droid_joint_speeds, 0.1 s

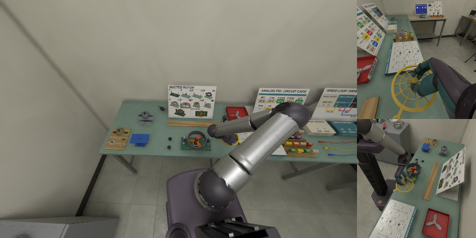R joints 63 66 41 120 60 -80 26, 382 -305 142, 44 -37 -81, -64 -77 0, 15, tips 15 31 124, 24 60 125, 6 60 125, -10 43 56, -22 42 51. Torso joints 842. Base. Head -10 52. Camera 16 139 901, 61 -11 -79, -17 -99 0

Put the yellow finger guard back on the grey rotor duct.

[-0.34, -0.02, 0.18, 0.33, 0.04, -0.18, 0.06, 1.00, 0.000, 0.000, 0.000, 0.000, 0.000, 0.000, 0.000, 0.000, 0.000, 0.000, 0.000, 0.000, 0.000, 0.000, 0.000, -0.003, 0.000, 0.000, 0.00, 0.00, 0.00]
